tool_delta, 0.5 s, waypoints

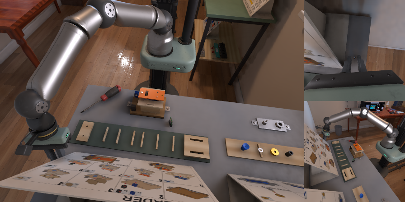R -297 570 170, 2 93 -36, -100 0 -7, 18. Camera 1359, 2 80 59, 100 -3 0

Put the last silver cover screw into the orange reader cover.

R496500509500500500500
